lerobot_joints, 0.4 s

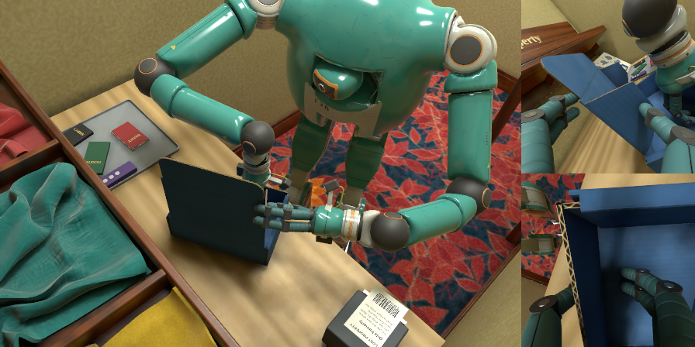R joints 80 53 -65 117 72 -90 78, 411 -119 779, 1 0 -100, 100 4 1, 37, tips 0 -28 145, 12 26 147, -12 26 147. L joints 55 29 -19 96 102 -52 -9, 533 -45 955, 13 -99 -9, -72 -3 -70, 85, tips 0 53 145, 12 -48 147, -12 -49 147. Torso joints 416. Base. Camera 997 107 1669, -59 -22 -77, -37 93 2
{"right_j1.pos": 79.7, "right_j2.pos": 52.7, "right_j3.pos": -64.8, "right_j4.pos": 117.5, "right_j5.pos": 71.8, "right_j6.pos": -90.1, "right_j7.pos": 77.7, "right_grip.pos": 29, "right_thumb_x.pos": 0.0, "right_thumb_y.pos": -27.7, "right_thumb_z.pos": 145.0, "right_index_x.pos": 11.5, "right_index_y.pos": 26.2, "right_index_z.pos": 146.7, "right_middle_x.pos": -11.5, "right_middle_y.pos": 25.8, "right_middle_z.pos": 146.7, "left_j1.pos": 54.7, "left_j2.pos": 29.4, "left_j3.pos": -19.4, "left_j4.pos": 95.6, "left_j5.pos": 102.3, "left_j6.pos": -52.3, "left_j7.pos": -9.3, "left_grip.pos": 67, "left_thumb_x.pos": 0.0, "left_thumb_y.pos": 53.1, "left_thumb_z.pos": 145.5, "left_index_x.pos": 11.5, "left_index_y.pos": -48.5, "left_index_z.pos": 146.5, "left_middle_x.pos": -11.5, "left_middle_y.pos": -48.6, "left_middle_z.pos": 146.9, "t1.pos": 416.4, "forward.pos": 0.0, "left.pos": 0.0, "turn_left.pos": 0.0}

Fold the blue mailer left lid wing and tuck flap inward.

{"right_j1.pos": 79.1, "right_j2.pos": 52.0, "right_j3.pos": -65.5, "right_j4.pos": 115.5, "right_j5.pos": 72.2, "right_j6.pos": -89.4, "right_j7.pos": 76.1, "right_grip.pos": 39, "right_thumb_x.pos": 0.0, "right_thumb_y.pos": -27.5, "right_thumb_z.pos": 145.0, "right_index_x.pos": 11.5, "right_index_y.pos": 38.0, "right_index_z.pos": 149.2, "right_middle_x.pos": -11.5, "right_middle_y.pos": 40.6, "right_middle_z.pos": 148.7, "left_j1.pos": 58.0, "left_j2.pos": 29.3, "left_j3.pos": -21.0, "left_j4.pos": 99.3, "left_j5.pos": 90.1, "left_j6.pos": -44.2, "left_j7.pos": -10.8, "left_grip.pos": 65, "left_thumb_x.pos": 0.0, "left_thumb_y.pos": 50.2, "left_thumb_z.pos": 145.4, "left_index_x.pos": 11.5, "left_index_y.pos": -48.6, "left_index_z.pos": 146.5, "left_middle_x.pos": -11.5, "left_middle_y.pos": -48.9, "left_middle_z.pos": 146.9, "t1.pos": 415.7, "forward.pos": -0.1, "left.pos": 0.0, "turn_left.pos": 0.0}
